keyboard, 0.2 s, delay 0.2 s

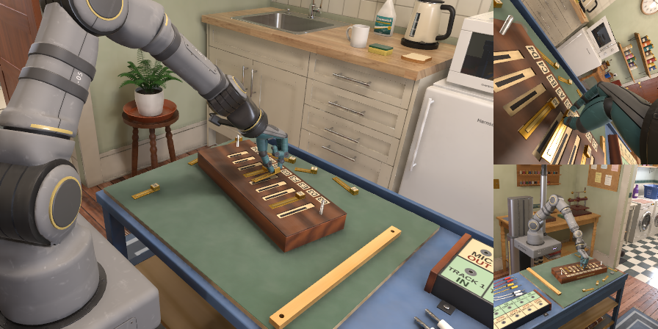R 85 459 808, 18 98 -12, 81 -8 58, 5, tips 12 26 104, 13 50 106, 6 37 54. Base. Camera 540, 2 49 87, 100 -5 0

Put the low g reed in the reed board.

> a1 f4 w1 e3 l1 x5
